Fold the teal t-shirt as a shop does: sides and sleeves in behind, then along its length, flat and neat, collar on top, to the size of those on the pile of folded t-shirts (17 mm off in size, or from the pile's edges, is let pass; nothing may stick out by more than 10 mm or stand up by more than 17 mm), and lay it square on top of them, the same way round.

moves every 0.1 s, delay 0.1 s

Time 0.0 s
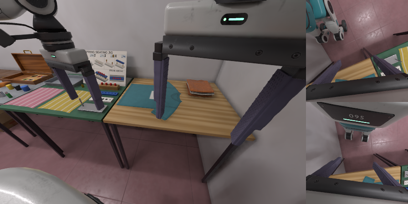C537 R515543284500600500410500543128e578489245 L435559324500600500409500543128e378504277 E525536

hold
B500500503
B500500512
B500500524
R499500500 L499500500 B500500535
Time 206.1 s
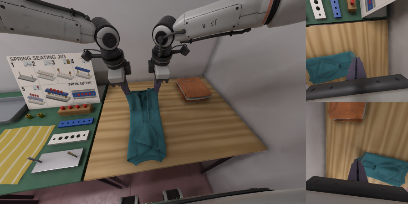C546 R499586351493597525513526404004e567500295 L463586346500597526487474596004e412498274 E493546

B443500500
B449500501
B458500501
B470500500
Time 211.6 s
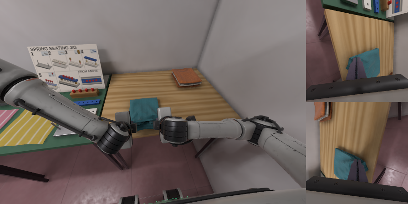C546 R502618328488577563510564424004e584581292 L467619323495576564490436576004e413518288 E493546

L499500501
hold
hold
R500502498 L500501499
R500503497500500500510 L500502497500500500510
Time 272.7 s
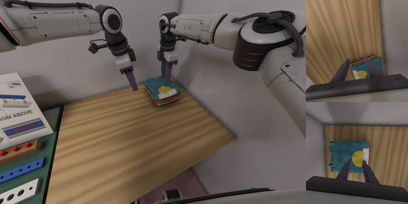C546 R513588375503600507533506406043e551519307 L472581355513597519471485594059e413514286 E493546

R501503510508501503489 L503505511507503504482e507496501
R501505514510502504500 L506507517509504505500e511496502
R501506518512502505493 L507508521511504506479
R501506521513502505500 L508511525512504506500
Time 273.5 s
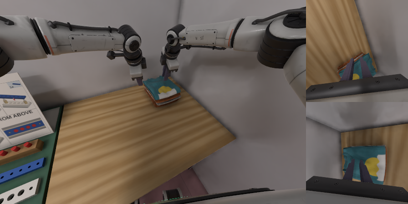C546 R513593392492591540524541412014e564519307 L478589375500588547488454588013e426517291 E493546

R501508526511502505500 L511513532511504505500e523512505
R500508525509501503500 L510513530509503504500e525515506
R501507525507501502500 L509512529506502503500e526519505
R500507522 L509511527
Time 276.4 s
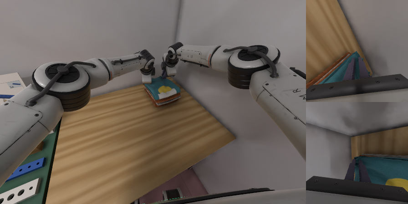C546 R514604412488584553519554418014e555534310 L485604397497580559495441580013e448537294 E493546

R502502502 L496501503501500501500
R502502502 L497501502501500501500
R502502502 L497501502501500500500
R501502502501500500500 L497502502501500500500
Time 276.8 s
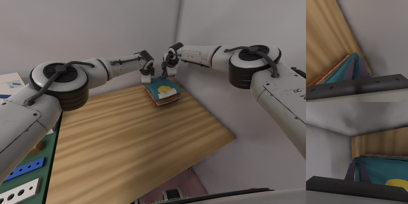C546 R514604412487583554519555419014e556534310 L484604398497579561496439579013e447537294 E493546

L497502502
hold
R501502501500500500500
hold
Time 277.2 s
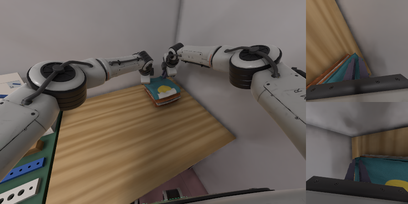C546 R514604412487583555519556419014e556534310 L484604398497579561496438579013e447537294 E493546

hold
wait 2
R501500501 L499500501
R501498501 L499498501
R501496501 L499495500
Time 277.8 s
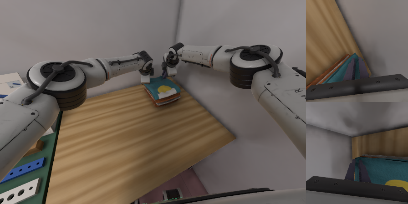C546 R514603412487583554519556419014e556534310 L483603398497579561496439579013e447537294 E493546

R500493501 L500492500
R499489500 L500489500
R499487499 L500487500
R500485495498500499500 L498484495499499499500
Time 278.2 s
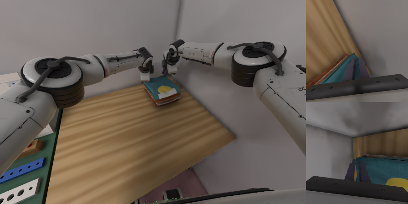C546 R514599412487583555519556419014e557531310 L483599398497579561496438579013e446534294 E493546

R499483491496499499500 L497482490497499498500
R497482487495499498500 L495481486495499498500e488480499
R498483485494499497514 L495482483493499497514
R497484482493499497500 L493484480492498497500
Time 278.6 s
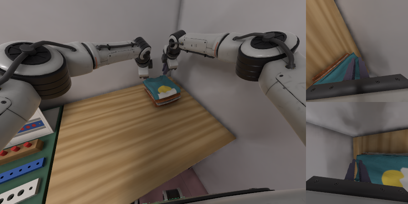C546 R514592407489587548522550416014e557526309 L481591393498583556492444583013e440526294 E493546

R497486480492499497532 L492485478492498496532
R497488478492498497500 L491486476491498496500
R497488478492498497520 L491487476491497496540
R497490477491499497500 L492489475491497495533
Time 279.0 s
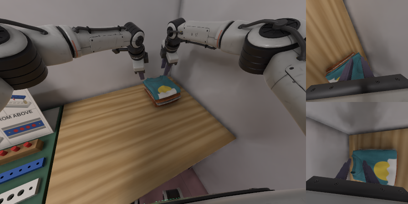C546 R512586398492592538526538411064e556521308 L478585382502589545486455588052e431520292 E493546

R496492477491499497518 L491491474490498495530
R496493477491498496500 L490492474490498496500e484490495
R497494478491498496518 L491493476491497496518e485491495
R497494479491499497500 L491493477491497496500e485494495
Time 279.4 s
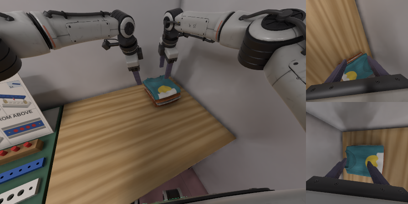C546 R511582388497597525529525408100e552519307 L474581371507594533480469593100e423516290 E493546

R497495480492499497518 L492494478491498496518e486497496
R497496481493499497500 L493494480492499496500e487497496
R498496483493499497510 L493495481493498497509
R498496486494499498500 L495495484494498498500
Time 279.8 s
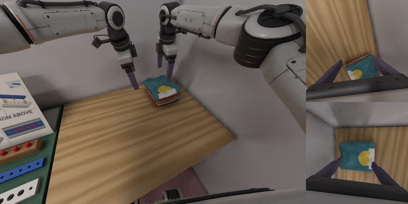C546 R510580380501599514532513406128e548518306 L470578362511597522476481595127e417514288 E493546

R498497489496499499500 L496496488495499498500
R500498494498500499500 L498497494
L499499498
hold
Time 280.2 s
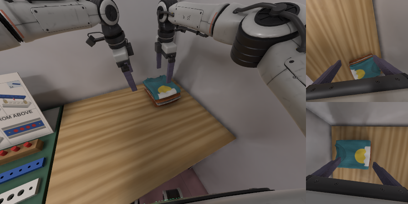C546 R509579377502599510532509406128e547517306 L470577359513597518474486596127e415514287 E493546

hold
B499500500
B492500500
B480500500
B467500500
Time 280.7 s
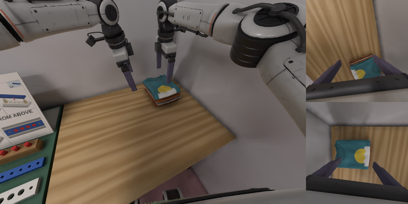C546 R509580377502599510532509406128e547517304 L469577359513598518474486596127e415514285 E493546

B455500500
B446500500
B441500500
B439500500
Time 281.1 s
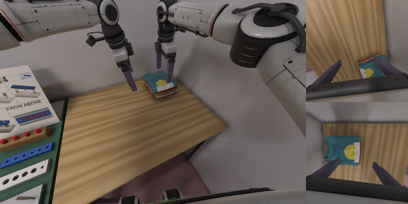C546 R509579377502599510532509406128e548517303 L469577359513598518474486596127e415514284 E493546

B441500500
B447500500
B456500500
B467500500
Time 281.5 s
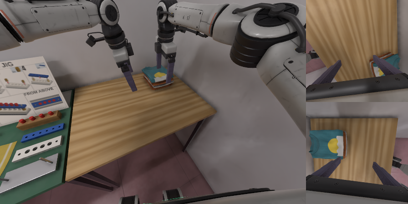C546 R509579377502599510532509406128e548517304 L469576359513597518474486596127e415514285 E493546

B479500500
hold
hold
hold
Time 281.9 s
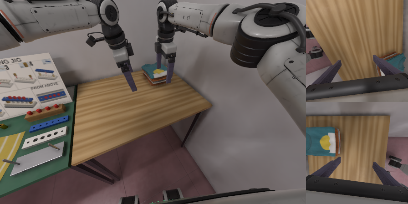C546 R509579377502599511532509406128e547517307 L469576359513597518474486596127e415514288 E493546

R500500500
hold
hold
hold
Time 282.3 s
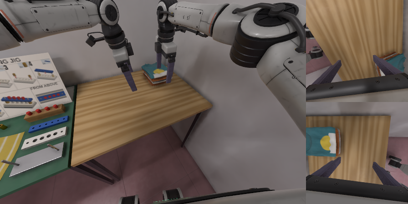C546 R509579377502599510532509406128e547517306 L469577359513598518474486596127e415514287 E493546

B501500500
B509500500
B521500500
B535500500
B546500500
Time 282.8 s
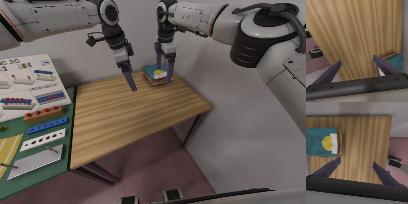C546 R509579377502599511532509406128e547517309 L469576359513597518474486596127e415514290 E493546

B555500500
B559500500
B560500500
B558500500
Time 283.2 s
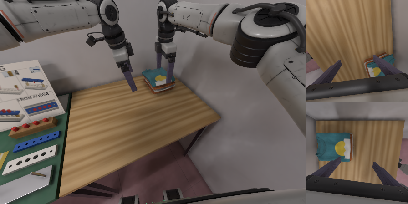C546 R509579377502599510532509406128e547517309 L469577359513598518474486596127e415514290 E493546

B552500500
B543500500
B532500500
B518500499
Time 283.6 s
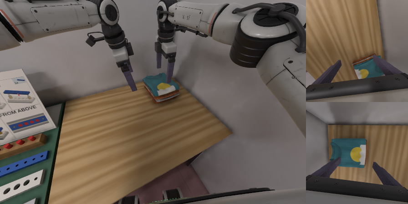C546 R509579377502599510532509406128e547517307 L469577359513598518474486596127e415514288 E493546

hold
hold
hold
hold
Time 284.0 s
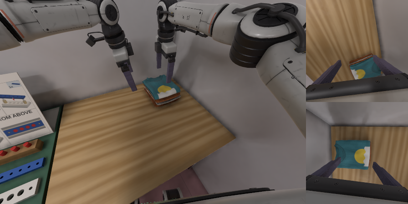C546 R509579377502599510532509406128e547517306 L469576359513598518474486596127e415514287 E493546

hold
hold
R497504502501500501477 L500500500500500500485
R494508505503501502460 L500500500500500500469
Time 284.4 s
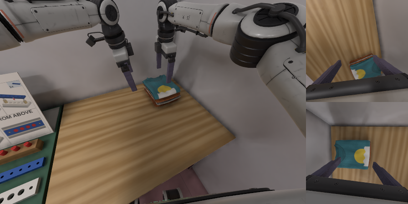C546 R509579377502599510532509406128e547517306 L469577359513598518474486596127e415514287 E493546

R492512507504501502460
R491514508505501502460 L500500500500500500462
R489516509506501503460
R488516511507502504460 L500500500500500500484
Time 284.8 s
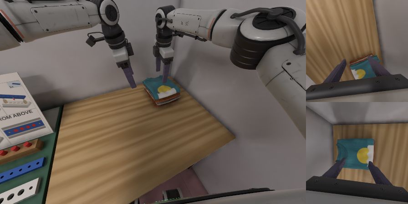C546 R505585380499599517531516406074e549519307 L469577359513598518474486596081e415514287 E493546

R488516511507502504473
R488517510506501503470 L500500500500500500485
R488516509506501503500
R489514509506501503500
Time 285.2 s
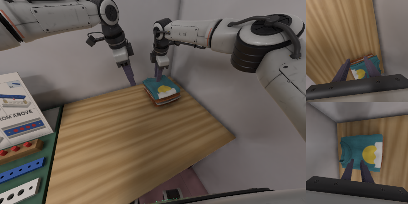C546 R500592384494596526527527408014e550522308 L469577359513598518474486596050e415514287 E493546

R491512508505501503500
R493511506504501503500
R496512503
R499514502
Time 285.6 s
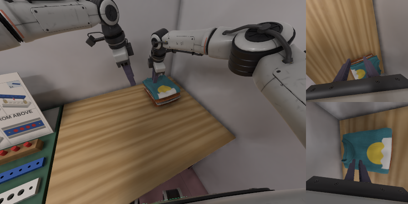C546 R496598387491594533525534409014e550524308 L469577359513598518474486596050e415514287 E493546

R500513501
R500512500
R500509500
R500506500
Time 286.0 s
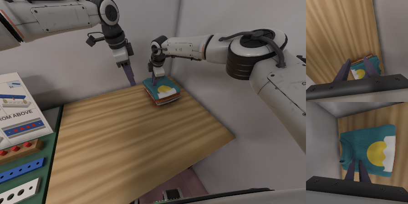C546 R496603388491594533525534409014e550527309 L469577359513598518474486596050e415514287 E493546

R500504500
R500504500
R500503499
R501502498
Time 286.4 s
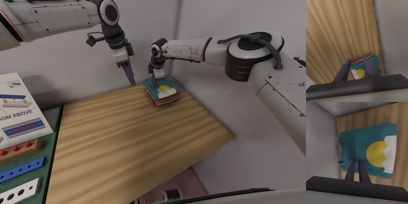C546 R496604388491594533524534409014e550528309 L469577359513598518474486596050e415514287 E493546

R501502497
R502502497
R502502497
R502502497
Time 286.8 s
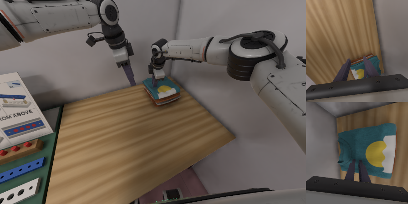C546 R497604387491594533524535409014e552527309 L469577359513598518474486596050e415514287 E493546

hold
hold
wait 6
R501502498
R501502497
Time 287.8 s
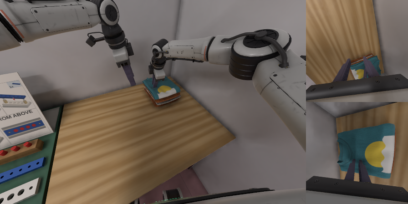C546 R497605386490594533524535409014e552526309 L469577359513598518474486596050e415514287 E493546

R501502497
R501502497
R501502497
R500502497
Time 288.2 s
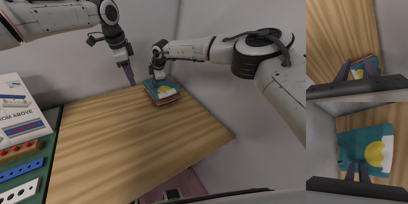C546 R497605386490594533524535409014e553526309 L469577359513598518474486596050e415514287 E493546

hold
R501502498
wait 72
R500500499
R500498499
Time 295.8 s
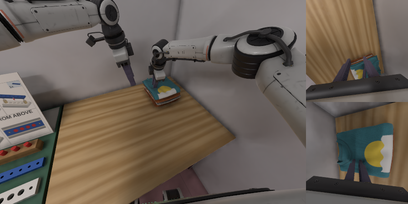C546 R497604385491594533524535409014e553525309 L469577359513598518474486596050e415514287 E493546

R500496499
R500493499
R501490500
R501487500
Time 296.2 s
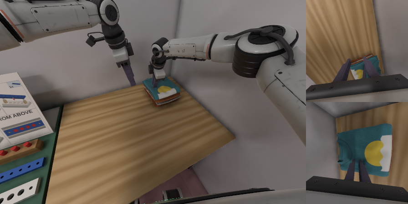C546 R497602385491594533525534409014e553524308 L469577359513598518474486596050e415514287 E493546

R503484498499500499500
R505482496497499498503
R508482495495499498500
R510483494495499497511
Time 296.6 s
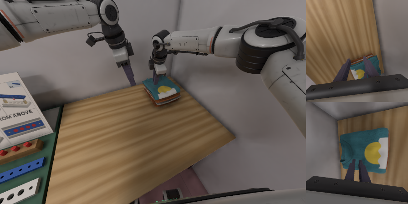C546 R499595384492595530526531409014e554521308 L469577359513598518474486596050e415514287 E493546

R512485492494499497500
R512486491493498497507
R513488492493498496500
R513489492494499496507
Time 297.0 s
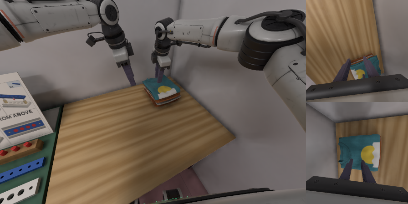C546 R504588380496598521529521407032e553519307 L469577359513598518474486596050e415514287 E493546

R512490492494499497500
R511491493494499497505
R509493494495499497500
R506494495497499498500
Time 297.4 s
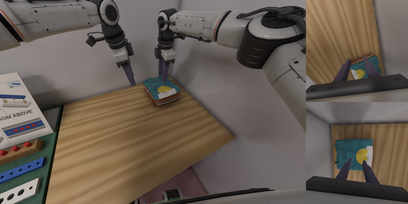C546 R509584377501599512531511406044e551518307 L469577359513598518474486596050e415514287 E493546

R504496497498499499500
hold
hold
hold
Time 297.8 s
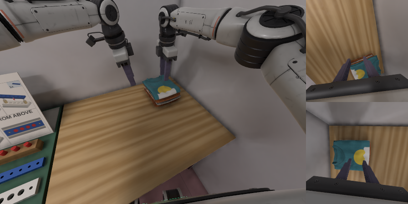C546 R510583376502600510533509406044e551518307 L469577359513598518474486596050e415514287 E493546

B499500500
B492500500
B481500500
B468500500
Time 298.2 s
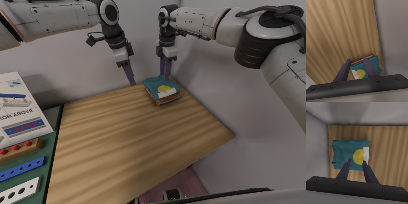C546 R510583376502600509533508406044e551518306 L469577359513598517474486596050e415514287 E493546

B457500500
B448500500
B441500499
B438500499
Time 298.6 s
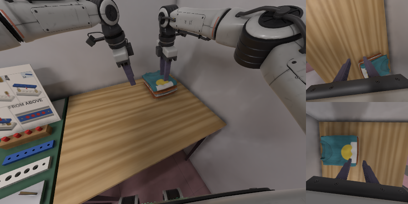C546 R510583376502600509533508406044e550518306 L469577359513598518474486596050e415514287 E493546

B439500500
B442500500
B448500500
B457500500
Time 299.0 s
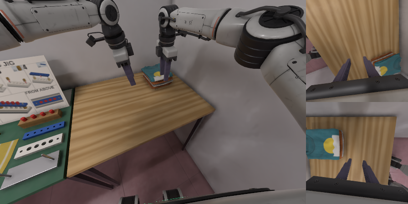C546 R510583376502599510533509406044e551518307 L469577359513597518474486596050e415514288 E493546

B468500500
B481500500
hold
hold
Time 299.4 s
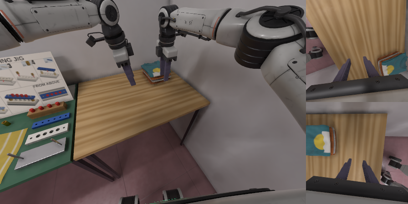C546 R510583376502599510533509406044e551518307 L469576359513597518474486596050e415514288 E493546

hold
hold
hold
hold
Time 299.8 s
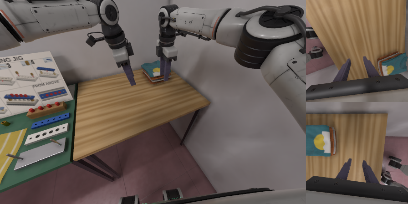C546 R510583376502600510533509406044e551518307 L469577359513598518474486596050e415514287 E493546

hold
hold
hold
hold
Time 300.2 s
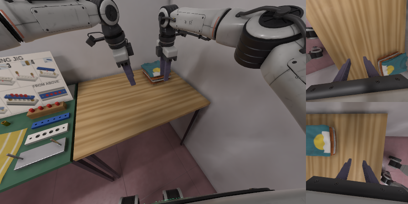C546 R510583376502600510533509406044e551518307 L469577359513598518474486596050e415514287 E493546

hold
hold
hold
hold
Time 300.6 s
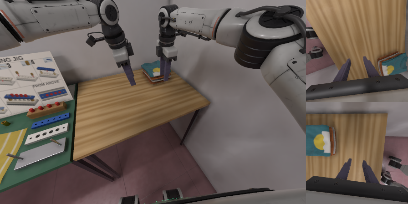C546 R510583376502600510533509406044e551518307 L469577359513598518474486596050e415514287 E493546

done
